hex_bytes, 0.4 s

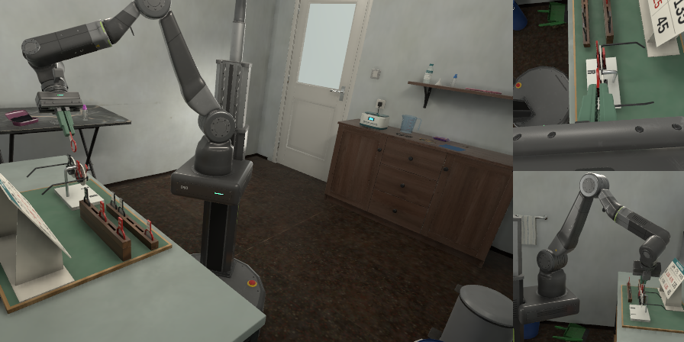R -527 289 933, 45 79 -42, -68 0 -73, 3. Camera 1311, 4 35 94, 99 -12 0

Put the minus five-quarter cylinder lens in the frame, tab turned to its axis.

79380A83880C824808FFF
